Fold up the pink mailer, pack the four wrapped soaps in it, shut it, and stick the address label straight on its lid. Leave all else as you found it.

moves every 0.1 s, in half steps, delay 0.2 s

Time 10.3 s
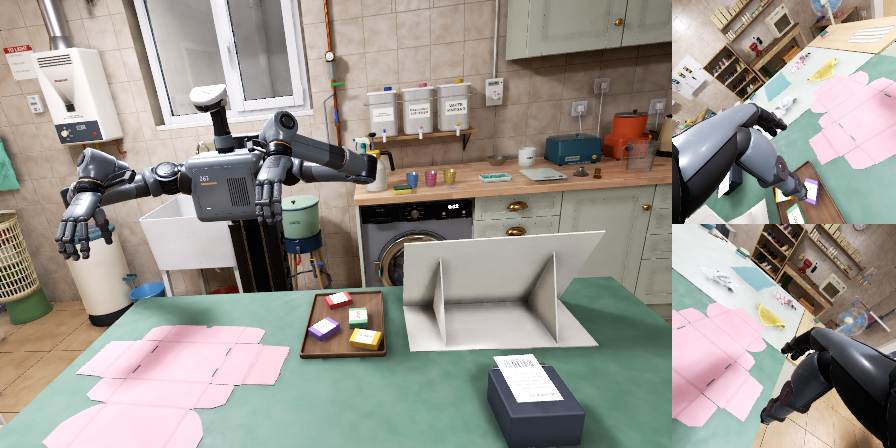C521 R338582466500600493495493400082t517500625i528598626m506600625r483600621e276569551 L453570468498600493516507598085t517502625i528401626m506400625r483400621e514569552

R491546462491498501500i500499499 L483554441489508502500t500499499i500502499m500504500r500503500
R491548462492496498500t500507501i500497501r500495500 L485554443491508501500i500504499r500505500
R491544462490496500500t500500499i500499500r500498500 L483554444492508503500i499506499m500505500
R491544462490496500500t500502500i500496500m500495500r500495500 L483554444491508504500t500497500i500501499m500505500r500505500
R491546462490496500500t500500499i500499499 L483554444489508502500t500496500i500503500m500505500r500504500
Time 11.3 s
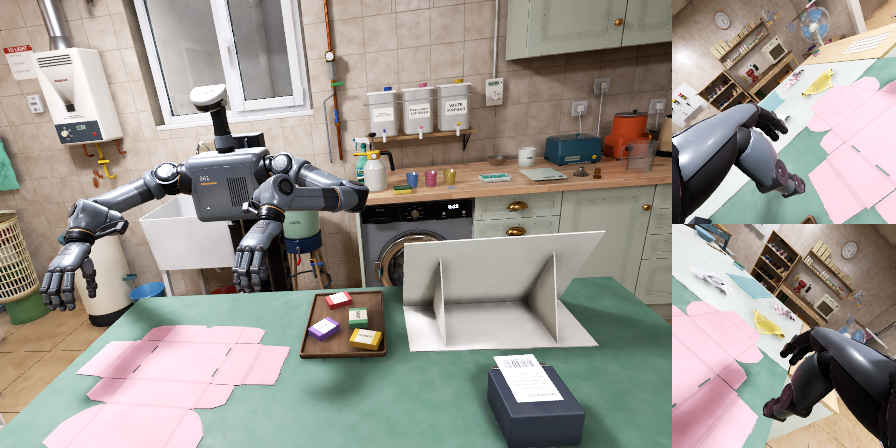C521 R333607445501597477502477403069t517504624i528590625m506589625r484588621e278583551 L443600435492597478529523593069t517497624i527410625m506411625r484412621e503588539

R491548462490496500500t500504500m500496500 L485556443489508502500t500497500m500504500
R489548464492496498500t500504500i500496500m500495500r500495500 L485554443491508501500t500494500i500504500m500505500r500505500
R489546464492496498500i500496500 L486554441491508501500t500496500i500504500m500504500
R489548464490498500500t500504500i500496500m500495500r500496500 L487556443491506504500t499494500i500504500m500505500r500505500
R492552464491498501500t500504500i500496500r500497500 L487560446492506503500i500504500
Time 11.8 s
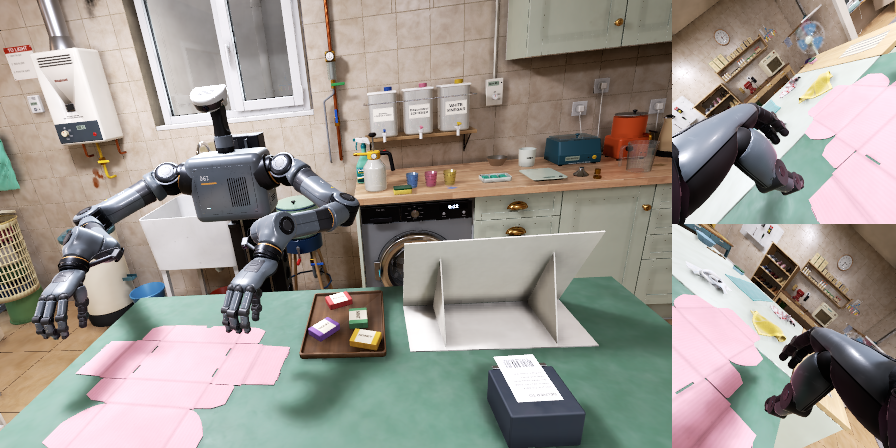C521 R330621433503595468506468405056t517510624i527584625m506581625r484581621e283591549 L438616417487595471536532588057t517491624i527416625m506419625r484419621e491596531

R493556466493496500500t500504500i500495500 L489562449494506502500t500496500i500505500
R494568467t500504500 L492570457t500496500
R495574472t500507499i500496499m500498499 L494574467t500495499m500502499
R496546483t501516498i499492499m500496499 L497546482498500501500t501484498i499508499m500505499
R499516496t500502500i500499500m500500499 Lt500498500i500502500m500501500
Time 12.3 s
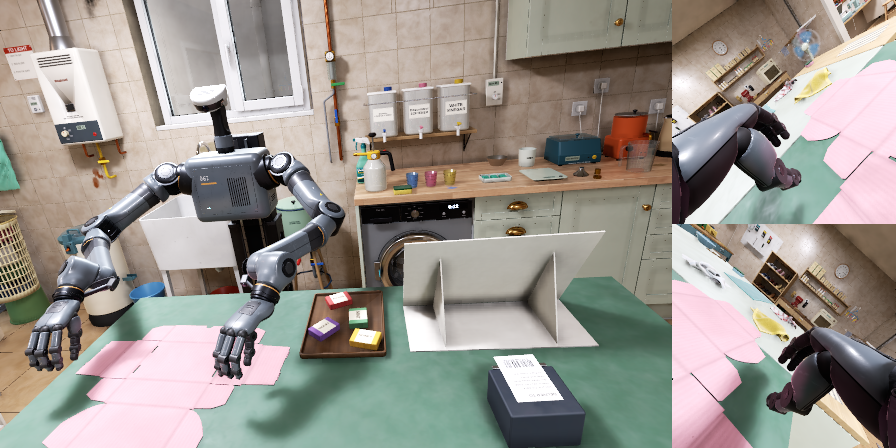C521 R328638423503593463508463407046t517515624i526577625m506577625r485577621e290600546 L435634404484593467540536584046t517485624i526422625m506423625r485423621e479600525

Rt499497500i500502500m500502500 L502498503t500503501i500499500m500498501
Rt499492501 Lt500507501
Ri500502500 Lt500504500i500498500m500498500
hold
R497500499
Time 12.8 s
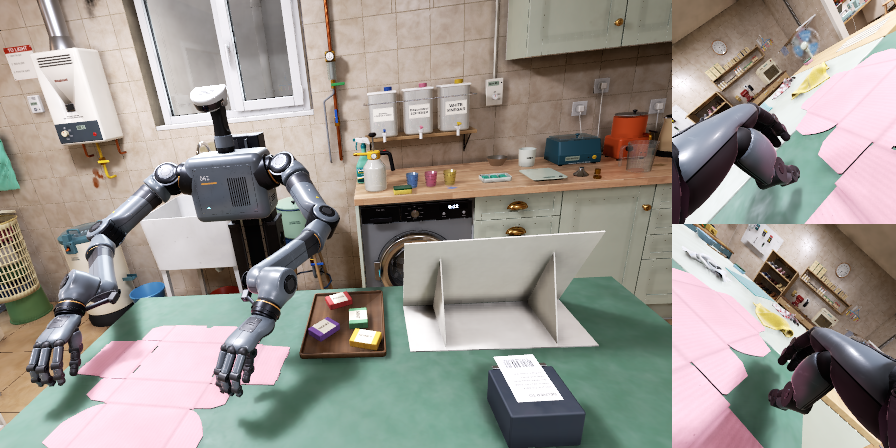C521 R328641422503593463508463408043t517518623i526576624m506577624r485577621e291601546 L435638403484593466539537584043t517483624i526423625m506423625r485423621e478600524

R497498499 L500498500
L500498500
hold
hold
R502516503 L504518502
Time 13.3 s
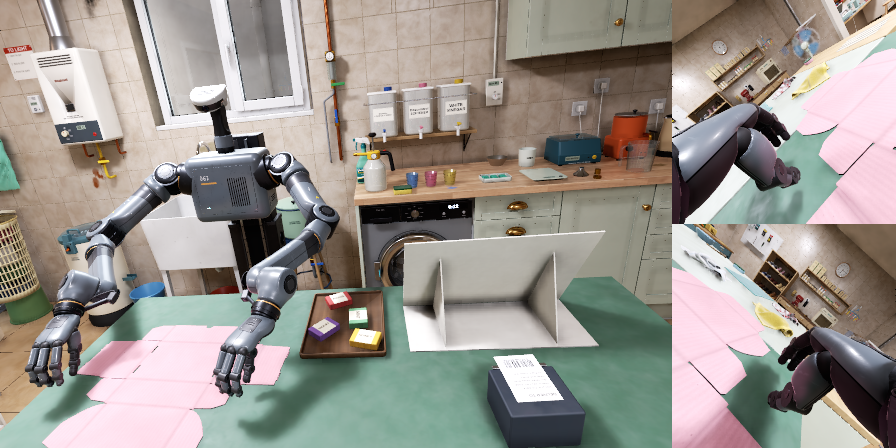C521 R328642422503593463508463408044t517517624i526577625m506577624r485577621e291601546 L435638402484593467539537584044t517483624i526423625m506423625r485423621e478600524

R501530509 L507536507499498498500
R501536512 L508546509
R501532509498502501500 L507540507500498500500
R502520506e502508503 L503526505
Re497498499 L502512503500498500500
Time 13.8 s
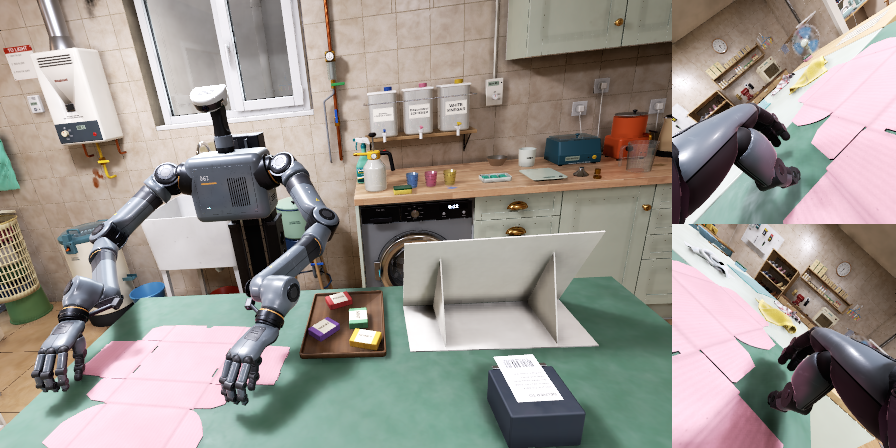C521 R328648424503593462508462408043t516517624i526577625m506577624r485577621e293605548 L437646404485593466538537584043t517483623i526423625m506423625r485423621e477604526

hold
Rt501497500 Lt500504501
R500506500 L500508500t500505501
R502506511t501496500 L501508512
R504504527 L504508527t500506501
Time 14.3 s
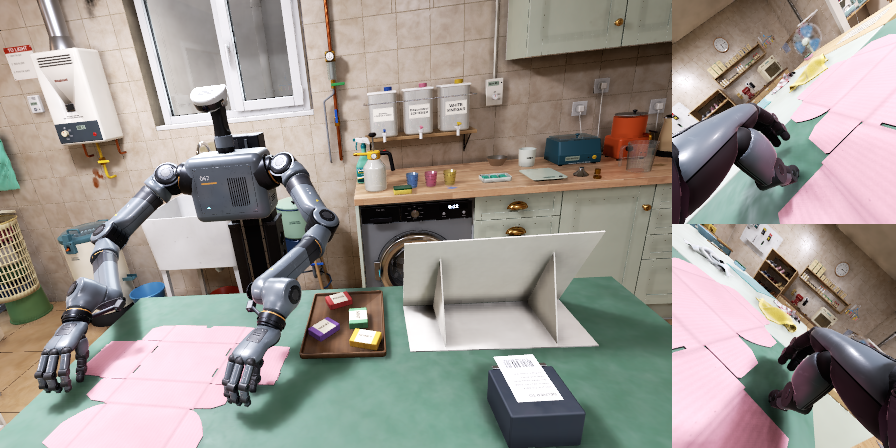C521 R328649424503593462507462408041t516519623i526577625m506577624r485577621e292605548 L437647404485593466538537585041t517480623i526423625m506423625r485423621e477604526

R501504540500498500500t501494500 L505506545t500508501
R498504550t500493501 L501506558500498500500
R496504551502498499500t500493501 L499506562t500509500e535524551
R496504551 L499506562501498502500t501509500e532520550
R495506549500498500500t500494500 L499506559501498502500t501509500e528522551
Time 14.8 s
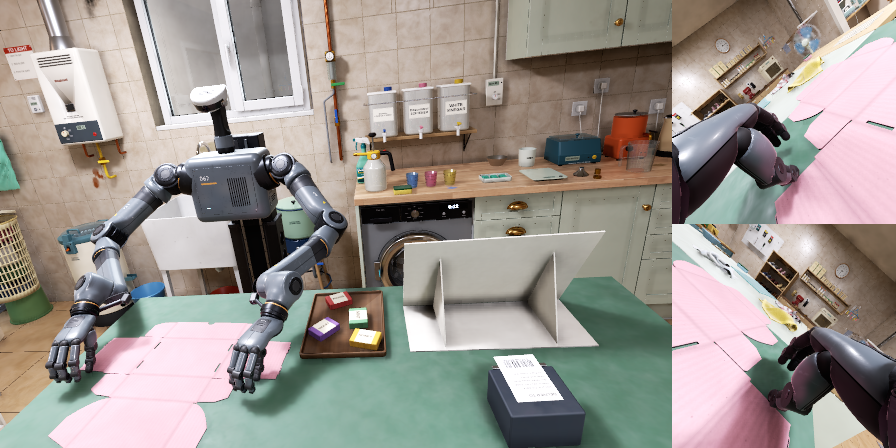C521 R329648433503592462508462408042t518518623i526577625m506577624r485577621e288606554 L437647414485593465537538585041t516480624i526423625m506423625r485423621e484609534

R496506551500496500500 L498508560500498500500t501508500e525524551
R496506551 L499506562500496500500
R496506551t499493501 L497506563
R496506551501498502500 L498506560
R495506552 L499506559502498499500
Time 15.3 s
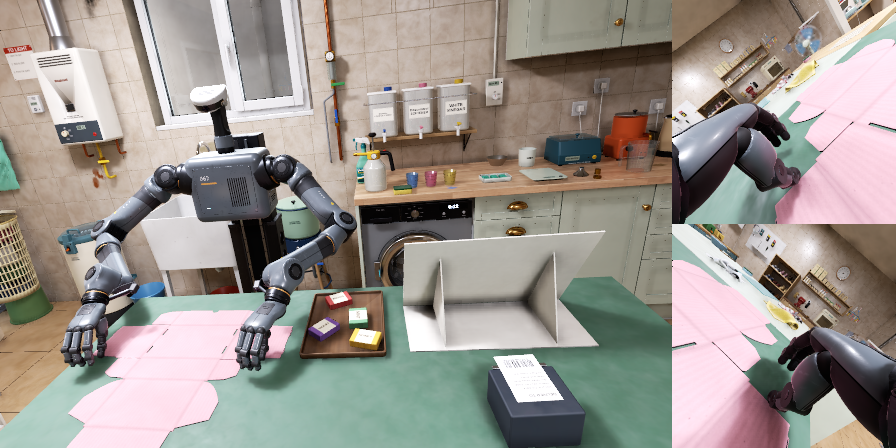C521 R328648448504592462510462408043t518517623i526577625m506577624r485577621e280606567 L437647432486592464535538586045t517484623i526423625m506423625r485423621e492615550

R495508552502498499500t499493501 L498506560
R495508552502496499500 L497506563501498502500
R495508552 L499506562501496502500
R495508552t499492500 L498504560t500505501
R498508553501498502500e484486543 L498504560
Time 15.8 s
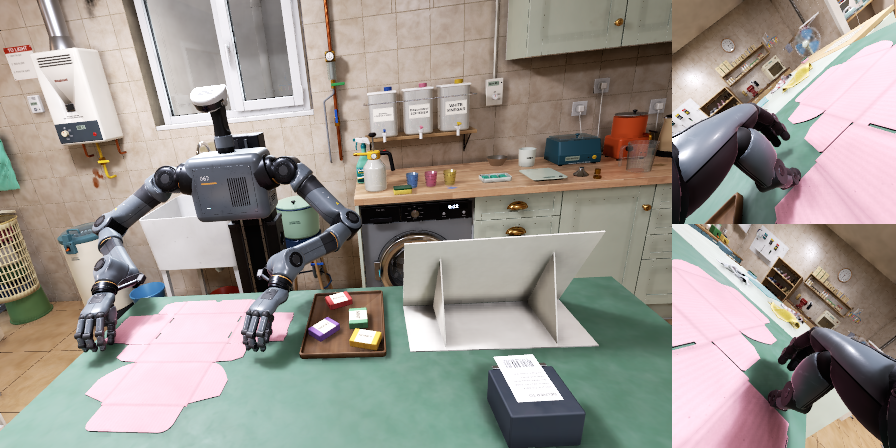C521 R327648462505593462512462408043t517518624i526577625m506577624r485577621e275604578 L437647448487592464533538586045t517485623i526423625m506423625r485423621e496619563

R498508553t499491500 L498504560500498500500
R496508554500498500500 L498504560500496500500t499504501
R495508549502496499500 L497504556
R497508531 L498504536
Rt500491500 Lt500504500
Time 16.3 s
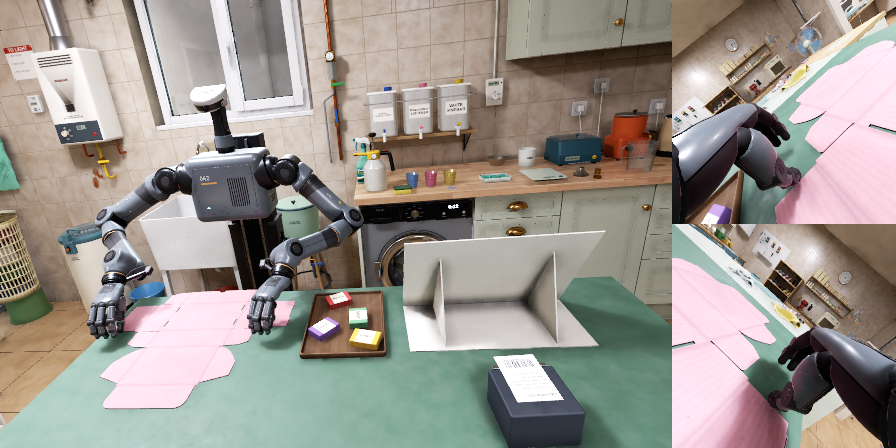C521 R327648475506593463514462409043t516517624i526577625m506577624r485577621e271600590 L436647463487592464531538587045t517484624i526423625m506423625r485423621e498621577

Lt500503499
hold
R498506501 L500502500
R502488499 L502484499t500502500
R504468495 L505462497
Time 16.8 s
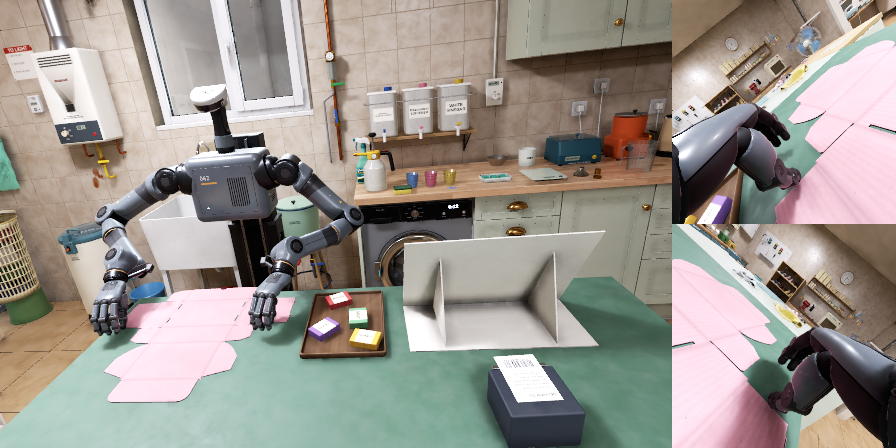C521 R326648477506593463515463408045t516516623i526577625m506577624r485577621e271599591 L436647465487593464531538587046t517485624i526423625m506423625r485423621e498621579

R506452491t501500500 L507448495t500498500
R507450493498498501500t501506500 L505452497t500497500
R507468495t500507500 L503470498
Rt500505500 Lt500498500
hold
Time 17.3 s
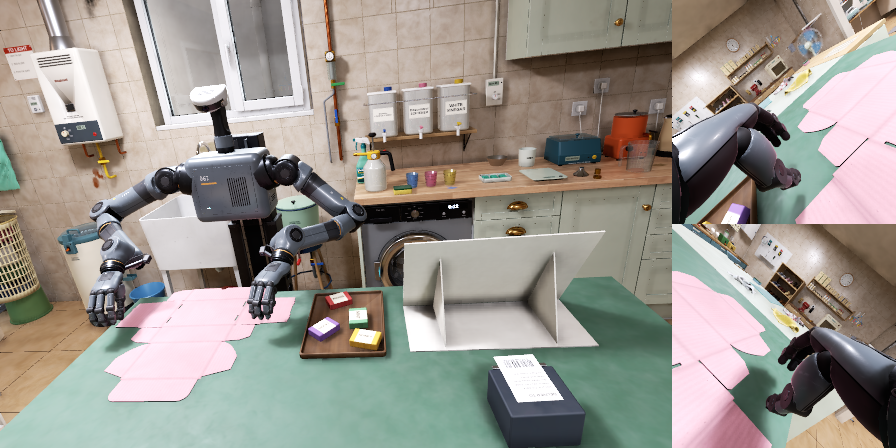C521 R328638475506593463516462409048t517513624i526577625m506577624r485577621e269594588 L437637464487593464532538587046t517485624i526423625m506423625r485423621e502617576

hold
Rt500501500
hold
L501500502
R500498500
R501498502
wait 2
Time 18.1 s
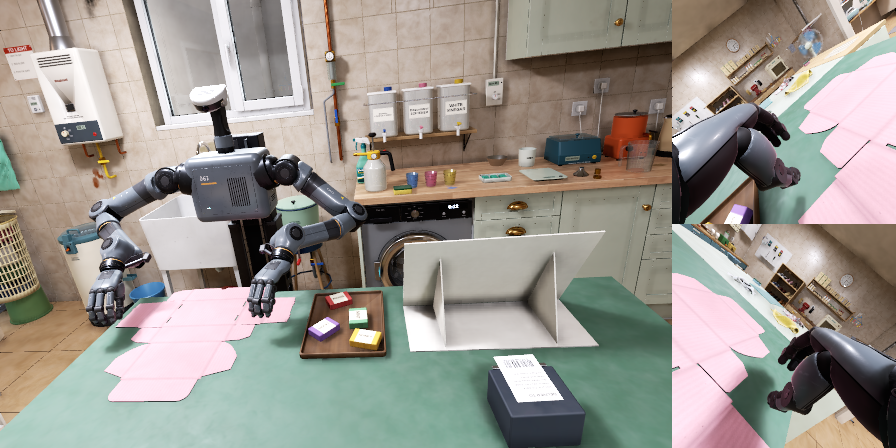C521 R328638475506593463516462409044t517516624i526577625m506577624r485577621e269594588 L437636464487593464531538587044t517484624i526423625m506423625r485423621e502617576

hold
B496500500
B483500500
B468500500
L502494511 B458500500
B456500500
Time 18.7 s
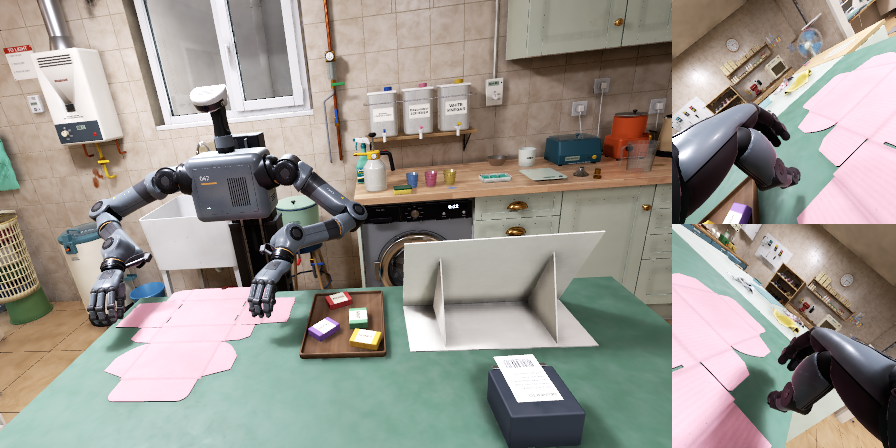C521 R328639478506593464516463408044t517516624i526577625m506577624r485577621e269594595 L438637468487593465531537587044t517484624i526423625m506423625r485423621e503617582

L501498504500498500500 B464500500
B480500500
hold
hold
R500504493502500499500
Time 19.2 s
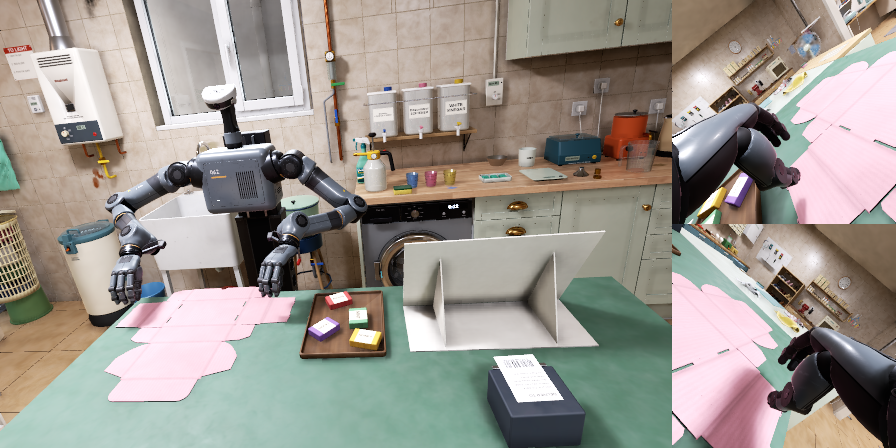C521 R330637498506592462516462409044t517516624i526577625m506577624r485577621e271594610 L440636488488592464531538587044t517484624i526423625m506423625r485423621e504617598

hold
R500496507
hold
hold
hold
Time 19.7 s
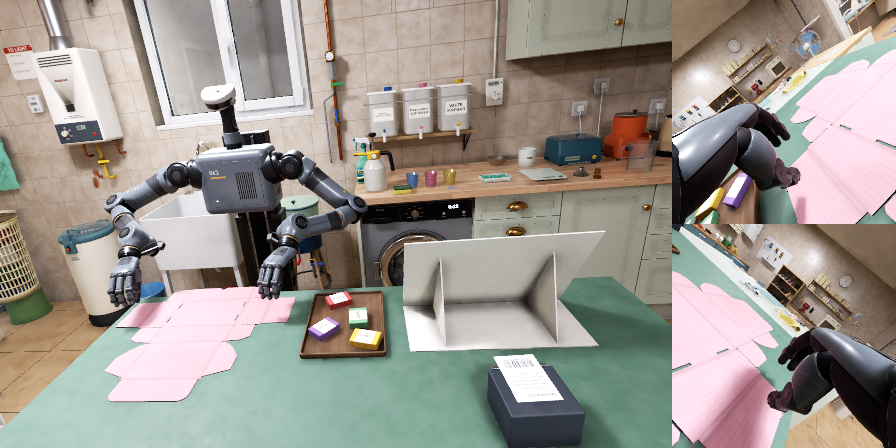C521 R330638497506593463516462409044t517516624i526577625m506577624r485577621e271594609 L440636486488593464531538587044t517484624i526423625m506423625r485423621e504617597

hold
hold
Rt500499500i500502501m500499500
Rt500492501i501510502m500488495r501493498
Rt500482501i502519501m500472477r502474485
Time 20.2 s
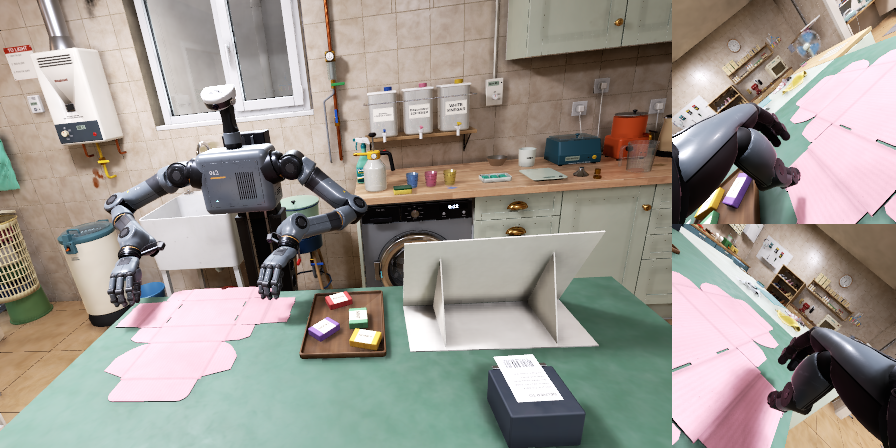C521 R330638497506593463516462409044t517516624i526577625m506577624r485577621e271594609 L440636486488593465531538587044t517484624i526423625m506423625r485423621e504617597

Rt500475499i502523499m500471463r502465465
Rt500478497i502519497m500480460r502471452
Rm500493476r500487461
Rm500497490
Rm500499494
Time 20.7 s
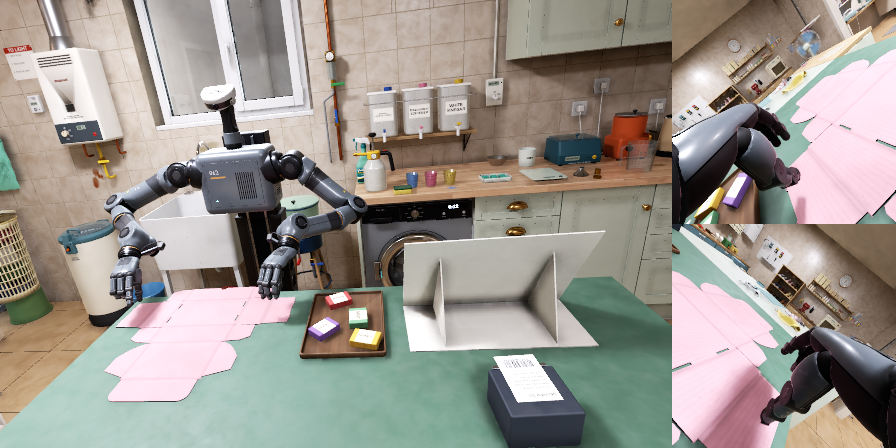C521 R330638497506593463516462409067t517491623i529603625m506545584r487540580e271594609 L440636486488593465531538587044t517484624i526423625m506423625r485423621e504617597

hold
Rt500504501i500501500 Li500499500m500499500r500499500
R511498509t500506502i500498500 L489502495501508497500t500501500
R528498522503504501500t500514503i499493502m500500499r500501498 L473504485505522494500
R538500530504506499500t500506501i500498500m500501500r500501499 L464506479508532490500t500502500i500498500m500499500r500498500
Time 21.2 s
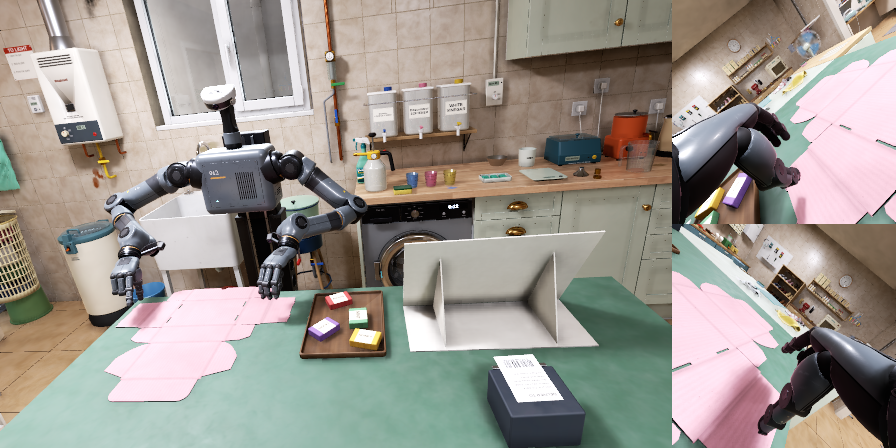C521 R330638497506593463516463409068t517489622i529602625m506544575r487540567e271594610 L439637486488593465531537587045t517484624i526423625m506422625r485422621e504616596

R540500530504504499500t500504501i500496501m500501500 L462506477508534490500t500501500i500499500r500499500
R542498532504504502500t500511502i499487502m500500498r500500499 L461508478506534491500t500502500i500498500m500498500r500498500
R542496532504504502500t500500499i500503498m500499500r500500501 L461506478506532491500t501500500i500499500m500499500r500499500
R540498533504504499500t500500499i500502498 L461506478508532490500t500502500i500498500m500497500r500498500
R542498532504504499500i500504497 L461506478508534490500t500501500i500499500m500499500r500499500
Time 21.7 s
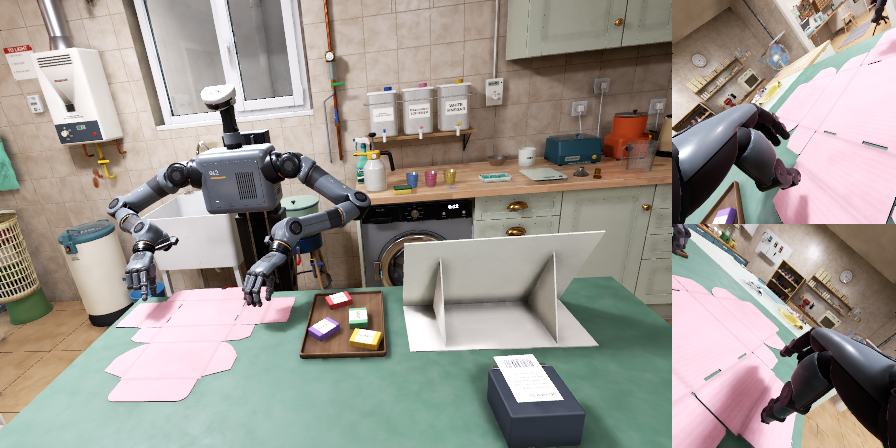C521 R340637505504594466512466407048t517502625i527588628m506544574r487541566e273599609 L429638481487596474558529576048t517486624i526421625m506421625r485421621e506606579

R542498532506506501500t500500499i500498498m500500501 L461506478507534493500t500503500i500497500m500497500r500498500
R542498532t500503499i500496496e514522485 L461506478507532493500t500501500i500499500m500501500r500499500
R542498532503504501500 L461506478508532490500t500503500i500497500m500498500r500497500
R542498532504504499500t500505496i500496494 L461506478508532490500t500501500i500500499m500499500r500499500
R539498532504506499500t500506493i500496493 L459506480506532491500t500503500i500497500m500497500r500497500
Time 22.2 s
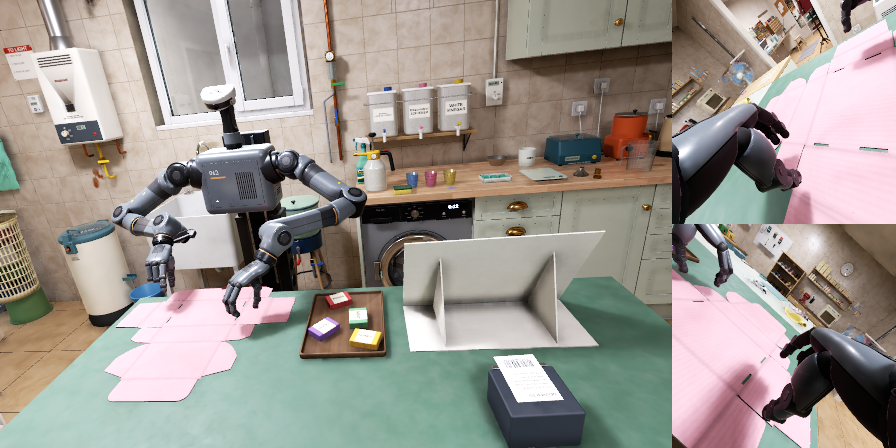C521 R351637513503595469508469405049t517501624i527589625m506543575r487541567e276605607 L420640476489598483579519558053t517488624i527419625m506419625r484419621e502599565

R540498533503506501500i500496494 L459506480506534491500t500501500i500499500m500499500r500500501
R540510533501506502500t500504493i500496494 L461504478508534490500t500503500i500497500m500497500r500497500
R536524531496508501500t500506496i500497499 L461506478508532490500t500501500i500501500m500499500r500500499
R534532532493512500500t501512499i499489498m500500498r500500497 L460506477505532489500t500503500i500497500m500497500r500497500
R533534533492512498500t500502497i500498497m500501500r500499500e533536509 L460506477505532489500t500501500i500499500m500499500r500499500
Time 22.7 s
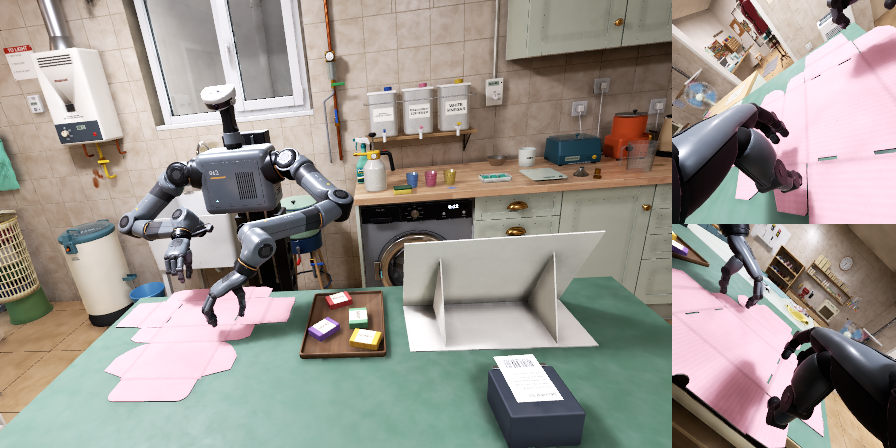C521 R363638522500596471502471404037t517509615i527582615m506543575r487541567e285616604 L408642470495600494595507529058t517490624i527416625m506416625r484416621e486596547

R534534532492510498500t500501494i500498494e533532509 L460504477506532491500t500503500i500497500m500497500r500497500
R536536531491510501500m500500501r500500501e537534511 L461504478508532490500i500498500r500498500
R526526523493508500500t500501496i500499497 L470502484504524492500
R512512511497504499500t500505500i500496499m500500499r500501499
Rt501513497i499488496m500500497r500500497
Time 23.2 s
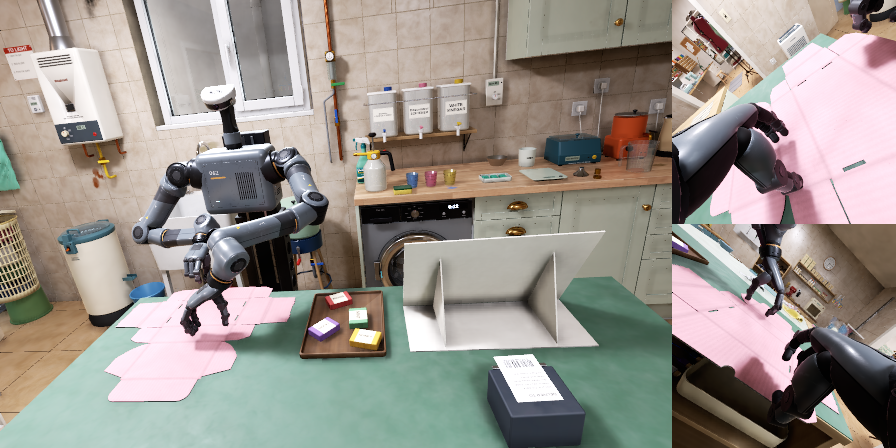C521 R371646530497593464493464407030t517515609i527577610m506544575r487540567e293624606 L398643464502600500600498502063t517493624i527414625m506413624r484413621e468592537

Rt500501499i500498499m500500499r500500501
R500498500i500503501m500500501r500500501 L503502501500500500500
Rr500500502
hold
R498500501
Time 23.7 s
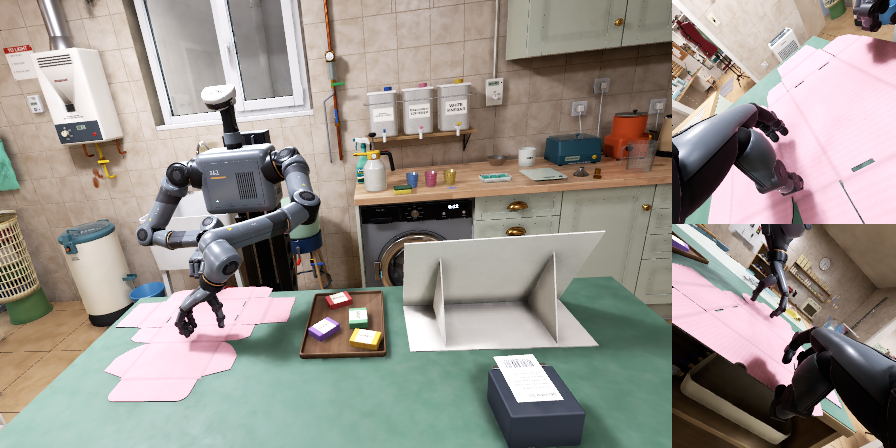C521 R373647531496593463491462408022t518520607i526572608m506544574r487540566e294626607 L396643464503600500600497497064t517494624i527413625m506413624r484413621e464591535

hold
hold
R499502498 L500502500
R499516498 L500510500
R499534496497500499500 L502522499
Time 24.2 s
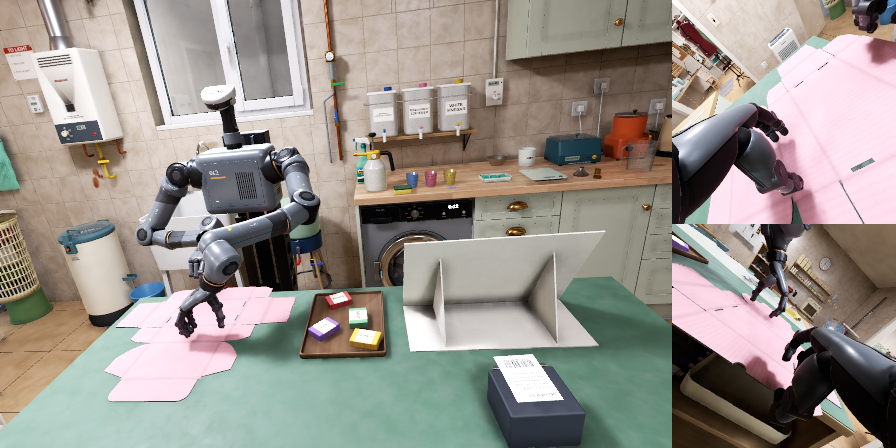C521 R372648531496593463492462408026t517517607i527575609m506544575r487540567e294626607 L396644464503600500600497497064t517494624i527413625m506413624r484413621e464591535

R499540496494500499500 L502528499
R498538494496500501500 L502526499
R499524484 L500514500
R497508475e500498483
R497502468e501498480
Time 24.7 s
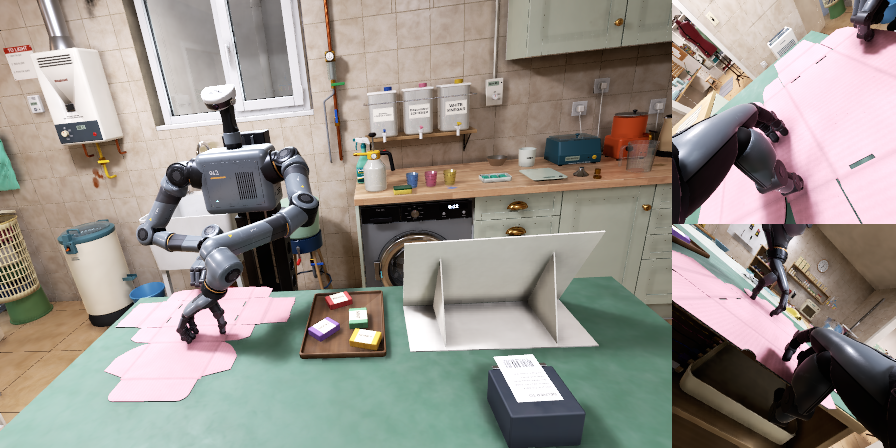C521 R372656529496592460491460409026t517517607i527575609m506544575r487540567e294626609 L396648464503600500600497497064t517494624i527413625m506413624r484413621e463593536

R498500470e503500483 Lm500499501
R499498481e502500489
Li500499500m500498501
hold
hold
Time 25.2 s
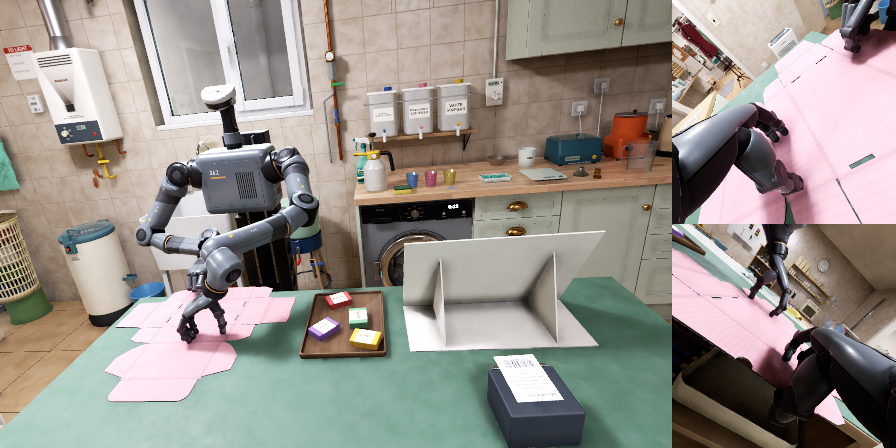C521 R371656523496592460492460409026t517517607i527575609m506544575r487540567e294626605 L396648464502600500600498497064t517494624i527413625m506413624r484413621e463593536

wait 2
R501502497 Lm500497501
R501504497
hold
Li500498501
R500500500
R500496500
R499472496506500498500 L500514500m500497501
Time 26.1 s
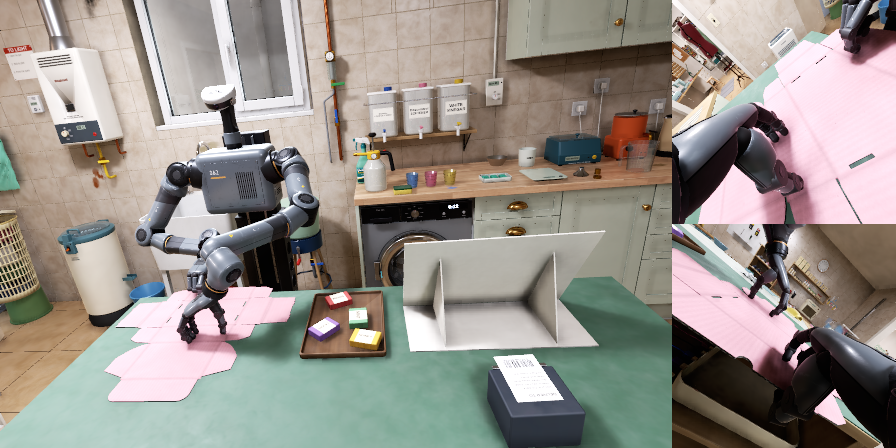C521 R372656523496592460491460409026t517517607i527576609m506544575r487540567e295626605 L396648464502600500600498497065t517494624i527413625m506413625r484413621e463593536

R499446491512500499500 L500518500i500499499
R499432488514500500500e509498467
R499432484513502498500e510498462 L500518500
R497432478512502499500
R497432475510500500500
